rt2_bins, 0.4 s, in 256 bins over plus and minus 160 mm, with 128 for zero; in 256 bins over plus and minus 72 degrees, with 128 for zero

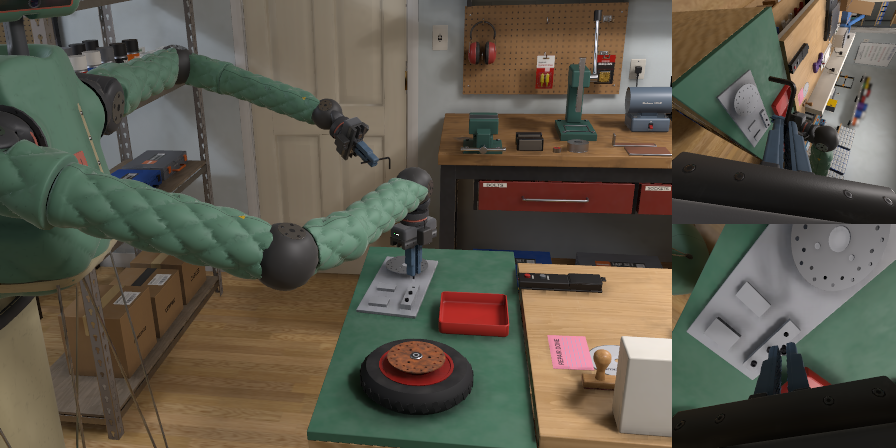R 823 224 73, 0 -1 -100, 69 73 0, 9. L 717 532 251, 63 -60 -48, 28 -40 87, 4. Base. Camera 798 -1340 809, -9 93 -37, 100 9 -4

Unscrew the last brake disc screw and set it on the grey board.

0 127 132 114 128 128 109 255 128 127 128 128 128 128 255 128 128 128
